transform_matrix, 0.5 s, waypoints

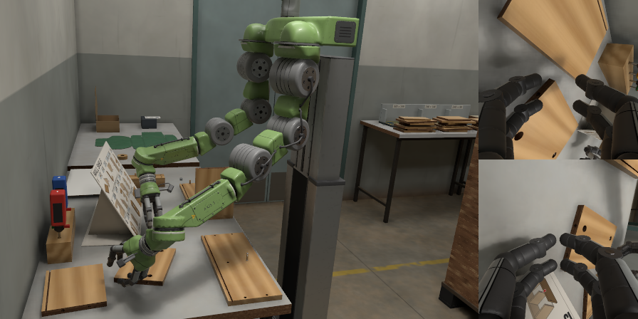R 477 -1 63, -11 64 -76, -5 76 65, 3, tips 18 -10 147, 18 10 147, -18 10 147, -18 -9 146. L 593 280 60, 47 -52 -71, 48 -53 70, 39, tips 19 28 146, 18 -28 146, -18 -28 146, -18 28 147. Base. Camera 584 1373 704, -27 -92 -28, -96 27 6
right matrix: -0.993 -0.050 -0.107 0.477 -0.107 0.760 0.641 -0.001 0.049 0.648 -0.760 0.063; gripper: 0.003; thumb: 0.018 -0.010 0.147; index: 0.018 0.010 0.147; middle: -0.018 0.010 0.147; ring: -0.018 -0.009 0.146
left matrix: 0.740 0.476 0.475 0.593 0.672 -0.528 -0.519 0.280 0.003 0.704 -0.711 0.060; gripper: 0.039; thumb: 0.019 0.028 0.146; index: 0.018 -0.028 0.146; middle: -0.018 -0.028 0.146; ring: -0.018 0.028 0.147
base: 0.000 0.000 0.000

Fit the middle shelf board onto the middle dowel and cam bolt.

right matrix: -0.979 -0.153 -0.134 0.478 -0.204 0.727 0.655 0.057 -0.003 0.669 -0.743 0.053; thumb: 0.018 -0.009 0.147
left matrix: 0.740 0.476 0.475 0.593 0.672 -0.528 -0.519 0.280 0.003 0.704 -0.711 0.059; gripper: 0.040; index: 0.018 -0.027 0.146; middle: -0.018 -0.027 0.146
